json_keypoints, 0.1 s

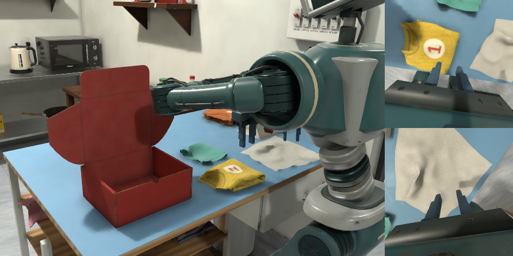R 318 -252 86, 0 -10 -100, -76 -64 6, 36. L 315 7 128, -1 -7 -100, 0 -100 7, 36. Base. Camera -428 869 570, 72 -60 -33, -63 -78 3
{"right": {"points": [318.0, -240.3, 205.0, 339.0, -233.7, 83.8, 296.3, -269.8, 87.4]}, "left": {"points": [316.3, 14.8, 247.8, 315.6, -21.2, 129.9, 315.3, 34.6, 126.2]}, "base": [0.0, 0.0, 0.000]}

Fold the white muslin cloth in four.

{"right": {"points": [309.4, -262.9, 205.2, 326.2, -251.2, 83.7, 289.0, -292.9, 87.5]}, "left": {"points": [314.3, -5.3, 242.8, 312.7, -40.1, 124.7, 312.4, 15.7, 121.4]}, "base": [-0.1, 0.0, 0.000]}
